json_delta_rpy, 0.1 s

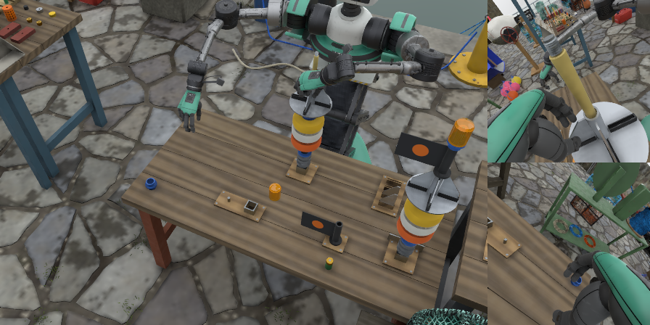R 612 -420 251, 0 0 -100, 100 9 0, 54, tips 15 12 125, 24 81 125, 6 82 126, -10 40 66, -22 39 59. L 503 0 476, -21 -7 -98, -6 100 -5, 22, tips 15 -29 125, 24 -65 126, 6 -65 125, -10 -40 65, -22 -39 59. Base. Camera 1692 352 1523, -58 -30 -76, -44 90 -2

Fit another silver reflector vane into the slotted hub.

{"left": {"position": {"x": 14.8, "y": 5.5, "z": 7.4}, "rotation": {"roll": -0.1, "pitch": -0.5, "yaw": 1.5}, "grip": 0.19}}
